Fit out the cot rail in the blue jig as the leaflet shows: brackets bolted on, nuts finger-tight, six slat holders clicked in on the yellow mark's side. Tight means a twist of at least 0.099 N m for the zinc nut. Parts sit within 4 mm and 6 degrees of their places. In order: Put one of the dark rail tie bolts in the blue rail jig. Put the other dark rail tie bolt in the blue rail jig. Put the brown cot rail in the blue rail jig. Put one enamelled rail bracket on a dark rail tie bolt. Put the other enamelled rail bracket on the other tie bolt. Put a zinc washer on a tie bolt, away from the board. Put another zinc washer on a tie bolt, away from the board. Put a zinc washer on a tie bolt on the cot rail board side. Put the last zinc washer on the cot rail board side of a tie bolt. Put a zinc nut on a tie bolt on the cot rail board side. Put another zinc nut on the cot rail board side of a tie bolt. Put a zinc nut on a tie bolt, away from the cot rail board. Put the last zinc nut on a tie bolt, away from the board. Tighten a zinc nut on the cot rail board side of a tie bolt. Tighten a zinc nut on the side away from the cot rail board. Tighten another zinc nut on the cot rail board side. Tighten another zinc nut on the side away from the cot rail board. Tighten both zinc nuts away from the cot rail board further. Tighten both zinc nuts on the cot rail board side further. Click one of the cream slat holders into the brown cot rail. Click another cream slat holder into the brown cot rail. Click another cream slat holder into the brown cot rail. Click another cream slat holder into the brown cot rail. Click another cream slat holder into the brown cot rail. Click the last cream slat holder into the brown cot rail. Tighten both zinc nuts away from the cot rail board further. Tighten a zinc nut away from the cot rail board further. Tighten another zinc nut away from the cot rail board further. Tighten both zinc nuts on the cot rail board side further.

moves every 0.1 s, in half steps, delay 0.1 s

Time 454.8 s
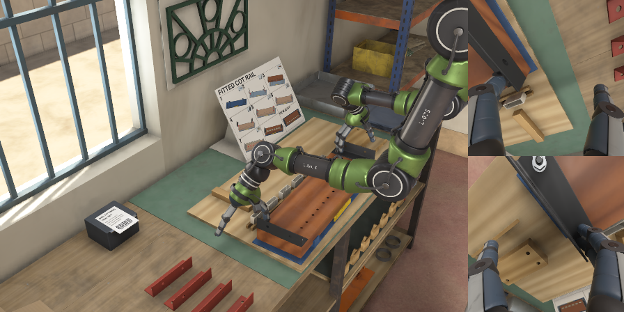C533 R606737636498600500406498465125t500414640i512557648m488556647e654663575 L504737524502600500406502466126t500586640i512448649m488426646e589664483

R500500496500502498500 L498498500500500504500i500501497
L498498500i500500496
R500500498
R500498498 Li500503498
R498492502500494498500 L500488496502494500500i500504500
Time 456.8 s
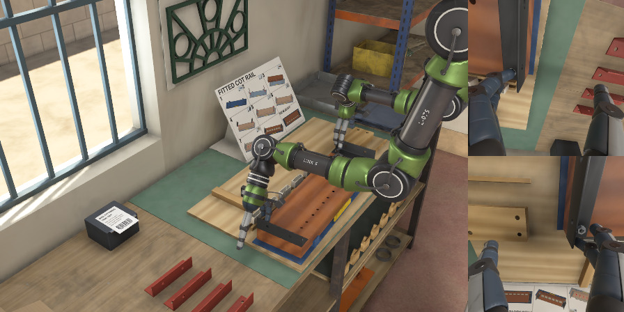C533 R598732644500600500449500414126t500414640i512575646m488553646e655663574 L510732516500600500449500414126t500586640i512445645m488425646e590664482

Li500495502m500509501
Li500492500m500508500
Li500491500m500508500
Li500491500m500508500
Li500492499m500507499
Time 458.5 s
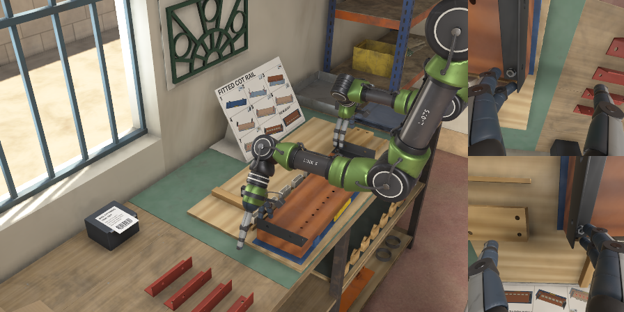C533 R598732644500600500449500414126t500414640i512564647m488564648e655663574 L510732516500600500449500414126t500586640i512424646m488446647e590664482

Ri500493499m500508498
Rm500507498
Ri500498500m500505499
hold
hold
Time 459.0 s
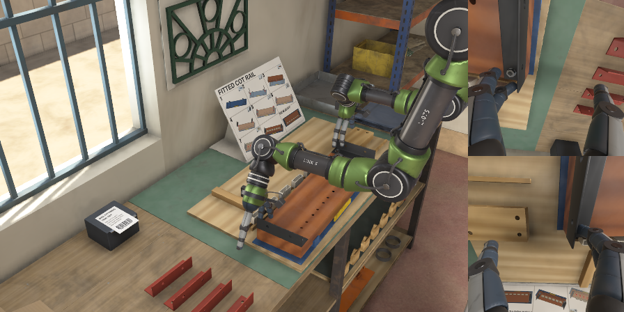C533 R598732644500600500449500414126t500414640i512554647m488576646e655663574 L510732516500600500449500414126t500586640i512424646m488446647e590664482

R496500502500488502500 L507508495500490500500
R490504503500478502500 L511518491498482500500
R481508506500464500500 L513526489498482500500
R477512505500456500500 L509528493500488500500
R475510507500454500500 L504520496500494500500
R479510508500458502500 L502510498
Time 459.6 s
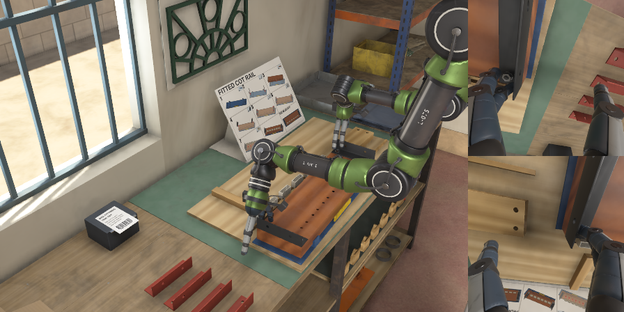C533 R596734645500600500464500407126t500414640i512554647m488576646e655663574 L512736515500600500456500410126t500586640i512424646m488446647e589664483

R485516504500470502500
R494522501
R498516500 L502502498m500501501
R500508500502498500500
hold
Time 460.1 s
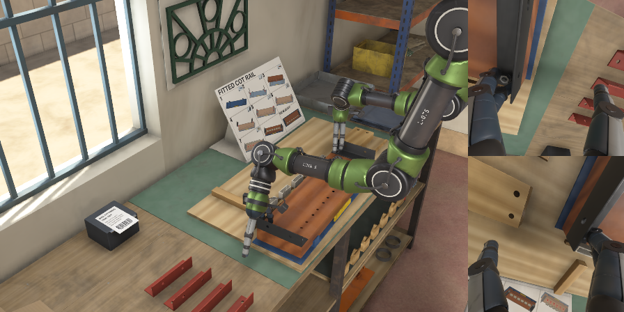C533 R593737646500600499484499401126t500414640i512554647m488576646e655663574 L512737515500600500457500410126t500586640i512424646m488446646e589664483

hold
hold
Li500505500m500497502
Ri500500501 Li500507501m500500503
Li500507501m500502503
Li500510502m500501503
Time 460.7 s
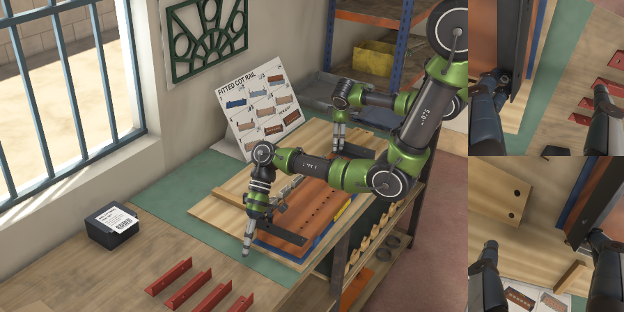C533 R593737646500600499485499401126t500414640i512554646m488576646e655663575 L512737515500600501457501409126t500586640i512427646m488446649e589664483

Ri500499501 Li500513502m500497502
Li500515503m500493501
Li500516502m500486498
Li500517501m500478494
Ri500499500 Li500515501m500474492
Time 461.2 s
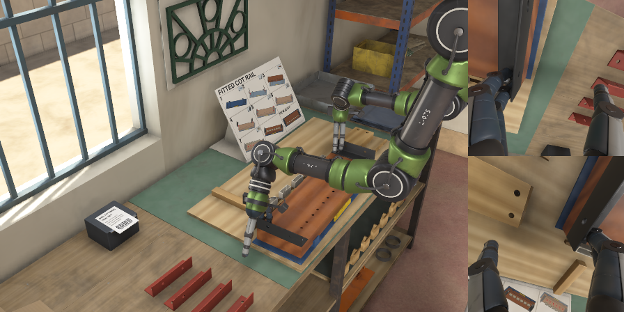C533 R593737646500600499485499401126t500414640i512554647m488576646e654663575 L512736514500600501457501410126t500586640i512443648m488443651e589664483

Li500508498m500474491
Ri500500499 Li500503497m500475489
Li500501497m500483492
Li500498497m500502501
Ri500499501 Li500495499m500511506
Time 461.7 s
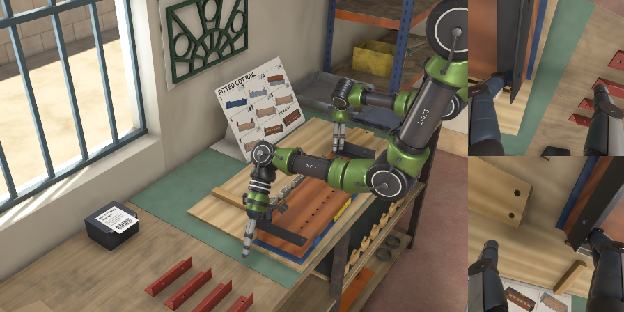C533 R593737646500600499485499401126t500414640i512555646m488576646e655663575 L512737515500600500458500409126t500586640i512450645m488412639e589664483

Ri500498502 L500500498500500502500i500493501m500515507
Ri500507501m500495500 Li500497502
Ri500504502m500493501 Li500500503
Ri500505502m500493501 Li500503504
Ri500507501m500490501 Li500505504m500502502
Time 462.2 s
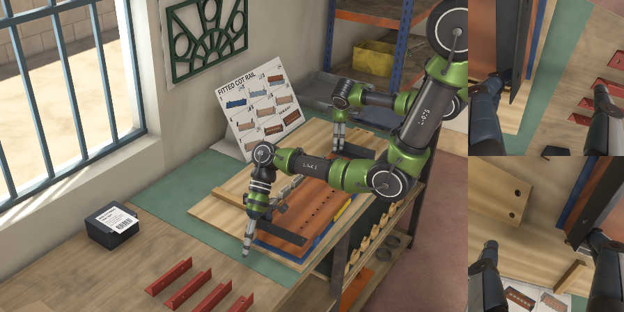C533 R593737646500600499485499401126t500414640i512555647m488572646e655663575 L512737515500600500458500409126t500586640i512446646m488426646e589664483

Ri500510500m500488502 Li500506503m500503502
Ri500515498m500487502 Li500507501m500502501
Ri500519495m500484502 Li500507499m500501500
Ri500525492m500482502 Li500504498
Ri500525492m500479502 Li500501497m500499499
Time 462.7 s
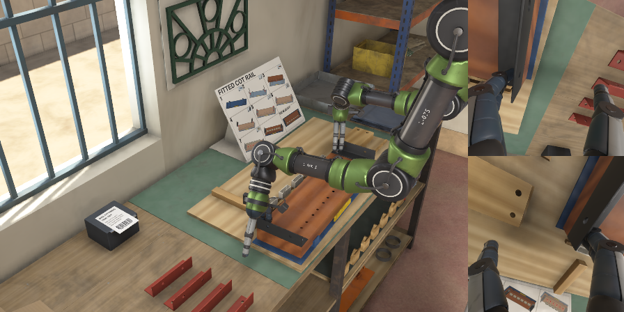C533 R593737647500600499485499401126t500414640i512557649m488563647e654663575 L512737515500600501457501410126t500586640i512448648m488427647e589664483

Ri500525491m500479501 Li500501497
R499506492502502500500i500525491m500478501 Li500501497
Ri500521491m500483499 Li500500499
Ri500505500m500488498 Li500499501m500501501
Ri500494504m500496498 Li500498503m500503502
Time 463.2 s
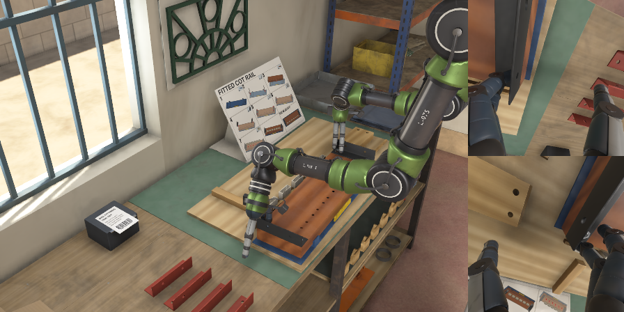C533 R592737646499600499485498401126t500414640i512585639m488544647e655663575 L512738514500600500458500409126t500586640i512448644m488425646e589664483

Ri500489506m500507499 Li500502504m500505503
R510502497502516498500i500490505m500518499 L498500504500512500500i500504504m500507504
R525502491502544498500m500521498 L487502509498530500500i500503504m500507503
R538502484500568498500m500521498 L478504514498550500500i500499503
R543500479500582498500m500515498 L474506517498560502500i500497501m500503500
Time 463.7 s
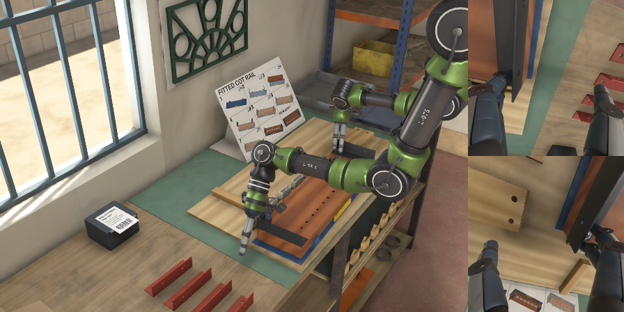C533 R595737645499600499471499404126t500414640i512575645m488556645e655663575 L510737516501600500449501414126t500586640i512450649m488429649e589664483

R541500472500586498500m500508501 L473506521500564502500i500495498m500498498
R540500466500588498500i500499500m500501503 L477506524500564504500i500495495m500493495
R535500462500588498500i500498501m500492504 L479506526500564504500i500492494m500491494
R531500457500588498500 L483502526500564504500i500494495m500491494
R526498463500574496500 L487498525500554502500i500499497m500493497
